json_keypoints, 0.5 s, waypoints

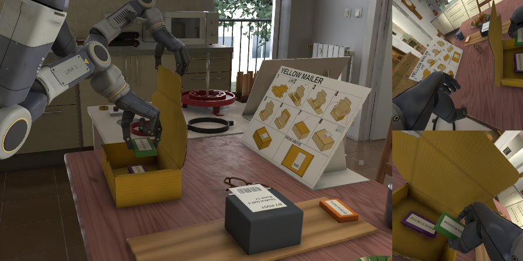R 301 -17 889, 0 -1 -100, 96 -29 0, 30, tips 15 15 124, 15 75 125, 6 45 63, -10 43 56, -22 42 51. L 522 260 1005, -2 3 -100, -50 86 4, 47, tips 15 -16 124, 21 -78 125, 4 -78 125, -13 -78 122, -28 -80 110. Base. Camera -99 -899 1219, 51 81 -30, 85 -53 1
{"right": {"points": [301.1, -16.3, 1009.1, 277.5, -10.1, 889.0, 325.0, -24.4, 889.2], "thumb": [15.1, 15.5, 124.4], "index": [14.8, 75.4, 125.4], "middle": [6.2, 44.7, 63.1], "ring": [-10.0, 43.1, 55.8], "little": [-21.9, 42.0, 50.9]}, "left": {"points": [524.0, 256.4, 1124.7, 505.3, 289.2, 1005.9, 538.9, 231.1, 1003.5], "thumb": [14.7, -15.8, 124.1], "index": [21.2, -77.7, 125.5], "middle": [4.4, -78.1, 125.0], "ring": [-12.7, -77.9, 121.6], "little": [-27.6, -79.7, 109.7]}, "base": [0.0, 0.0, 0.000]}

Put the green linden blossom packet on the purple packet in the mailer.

{"right": {"points": [320.9, 47.5, 965.4, 304.2, 51.5, 845.4, 337.8, 43.4, 845.4], "thumb": [15.9, 27.6, 123.1], "index": [16.0, 63.9, 123.3], "middle": [6.2, 44.7, 63.0], "ring": [-10.1, 43.4, 55.7], "little": [-21.2, 41.2, 51.6]}, "left": {"points": [524.0, 256.6, 1124.6, 505.2, 289.4, 1005.8, 538.8, 231.4, 1003.5], "thumb": [14.8, -15.6, 124.1], "index": [21.1, -77.3, 125.6], "middle": [4.4, -78.2, 125.0], "ring": [-12.6, -78.0, 121.5], "little": [-27.5, -79.9, 109.7]}, "base": [-0.2, 0.1, 0.000]}
